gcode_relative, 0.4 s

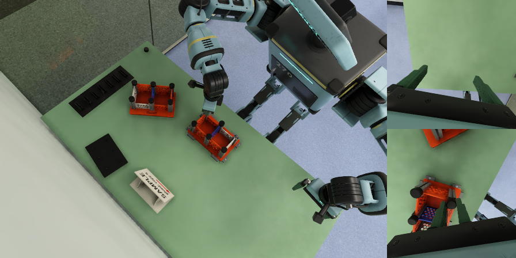R 471 -122 101, 0 0 -100, -78 -63 0, 23. L 439 385 152, 0 0 -100, 0 -100 0, 110. Base. Camera 886 181 1028, -31 -27 -91, -78 62 8

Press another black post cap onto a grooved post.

T1 G91 G1 X-0.4 Y-0.2 Z-13.3 A0.0 B0.0 C0.0 S0.0
